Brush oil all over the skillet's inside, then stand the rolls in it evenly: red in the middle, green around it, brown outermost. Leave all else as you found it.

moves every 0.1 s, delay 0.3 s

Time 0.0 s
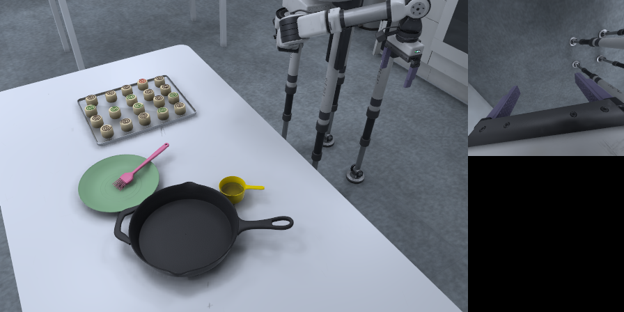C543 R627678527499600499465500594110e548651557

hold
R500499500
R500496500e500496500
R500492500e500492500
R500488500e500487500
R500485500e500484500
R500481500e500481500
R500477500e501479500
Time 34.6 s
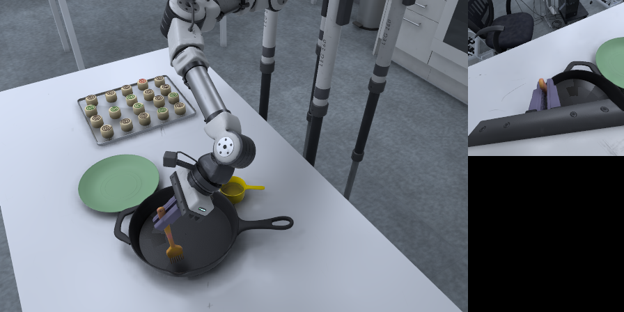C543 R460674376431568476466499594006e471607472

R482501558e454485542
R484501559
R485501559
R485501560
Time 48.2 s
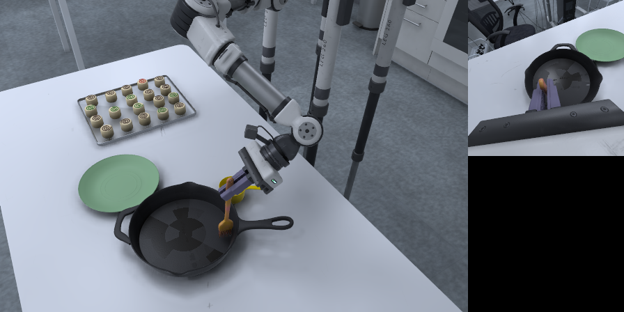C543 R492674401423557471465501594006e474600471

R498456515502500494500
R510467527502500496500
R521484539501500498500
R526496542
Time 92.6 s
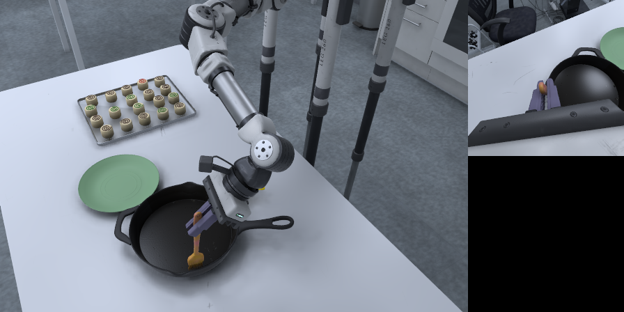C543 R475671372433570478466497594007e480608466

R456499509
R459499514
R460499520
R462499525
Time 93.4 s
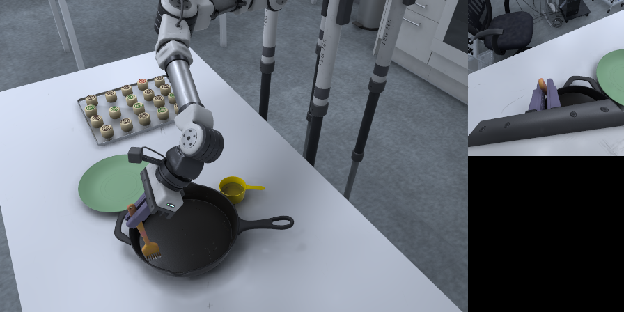C543 R444670378434571476465500594006e463605478

R491500546
R497500548501501503500
R506501547
R512501545e488490526
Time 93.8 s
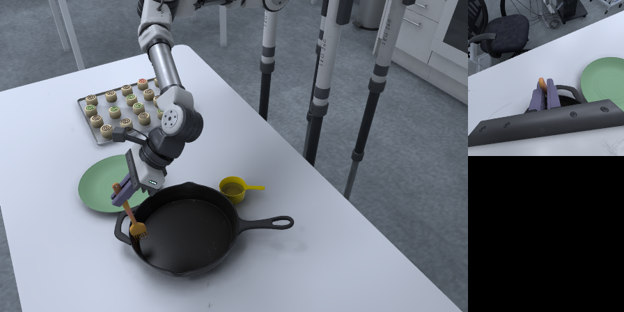C543 R435670393434571475465501594006e452601492

R520501542e492492520
R526501538
R531501533
R534501528502500501500
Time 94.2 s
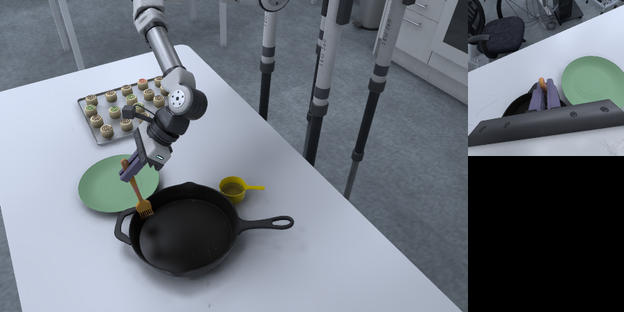C543 R437670411434570474465502594006e445596505

R537501522
R538497516
R529480506
R521464499
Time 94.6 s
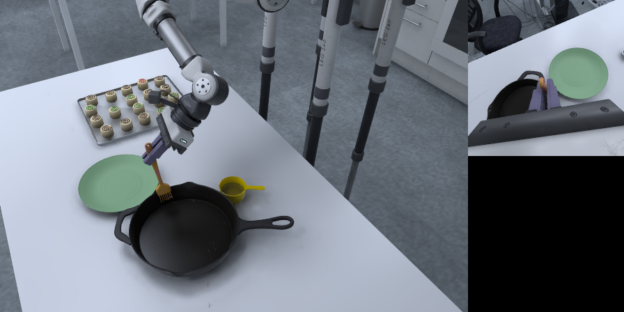C543 R449670424433569475465501594006e444593509

R528466499e509484492
R543482504e512495481
R553496507e515502472
R555500508e521497468
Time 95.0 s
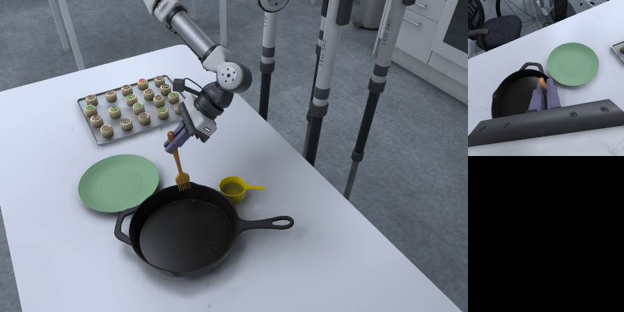C543 R460663427432569475465500594006e447588507

R556502509e525497466
R552501509
R533501506
R513501503
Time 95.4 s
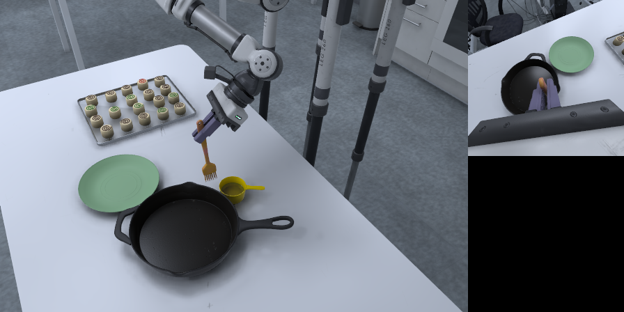C543 R480658429432569475465500594006e452587497

hold
hold
hold
R499515499499500503500
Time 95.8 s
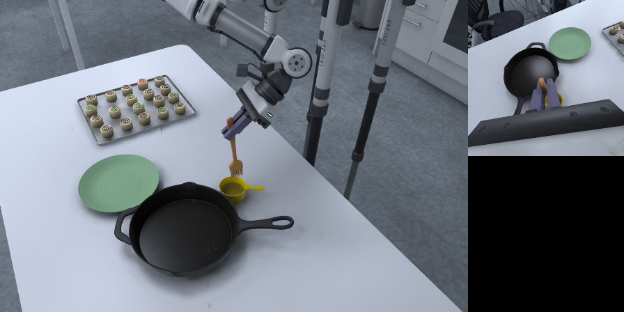C543 R494659432432569475466500594006e459586488

R499531499498500505500
R499541499498500507500
R500537499498500506500e517509479
R500523499498500504500e516499485
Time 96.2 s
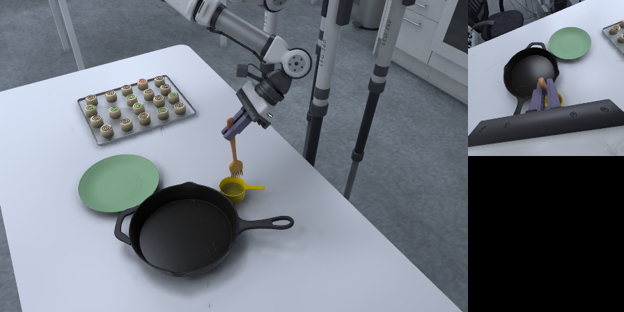C543 R494660432432569475466500594006e460587488

R500508500e508497494
hold
hold
hold
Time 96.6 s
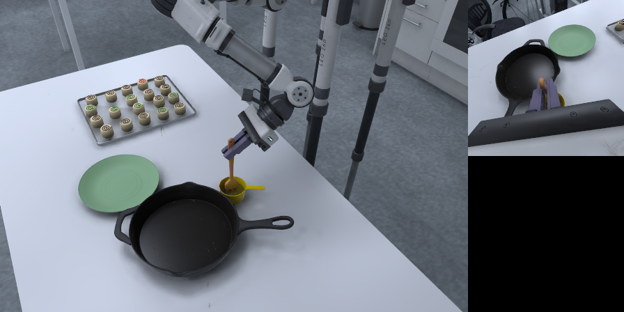C543 R494674432426562473466500594006e466592480

hold
R500479500
R499458497
R496453484
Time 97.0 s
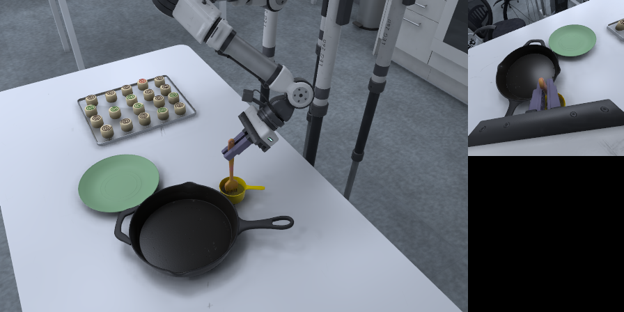C543 R494674432426561473466500594006e466592480

R494467469
R491483454
R489494446
R488499444
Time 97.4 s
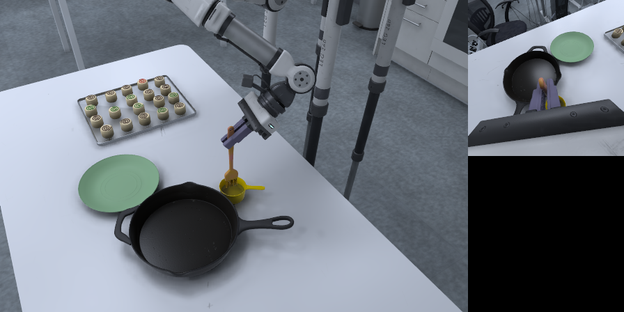C543 R493662430426562473466500594006e465584483

R488500443
R488500443
R489501443
R489506446499499499500
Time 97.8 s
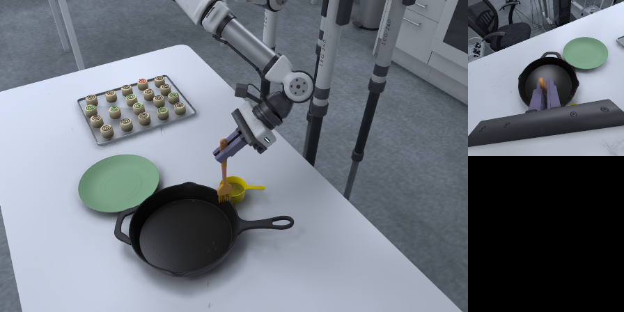C543 R489658409426562474466499594006e470584479

R491512452
R493524468
R497531482
R497524485
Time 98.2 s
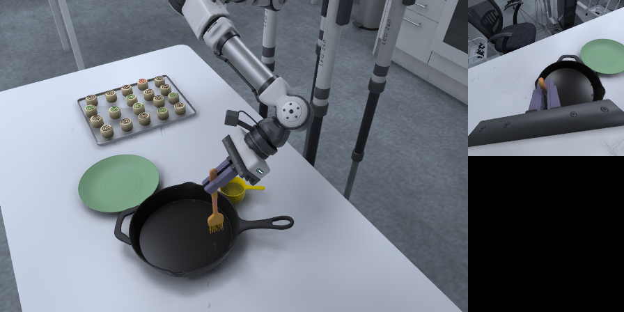C543 R484658387426562474466500594006e477591471

R493511480
R482502479
R469501481
R460501487
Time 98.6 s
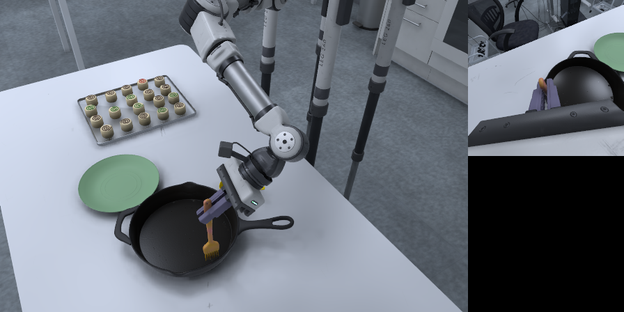C543 R482668377426562473466500594006e482600466

R456500494
R456499500
R457499505
R457499509
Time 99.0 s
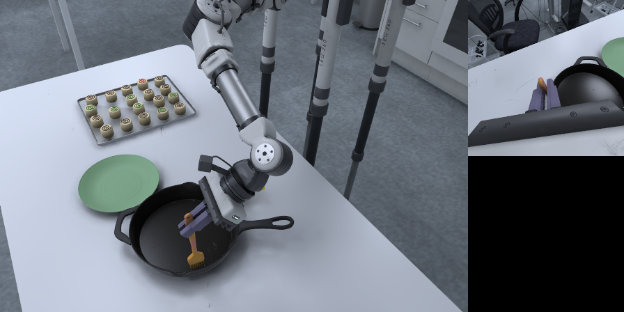C543 R471669370427563475466498594007e483603465

R457500513
R459500519
R461500525
R465500530
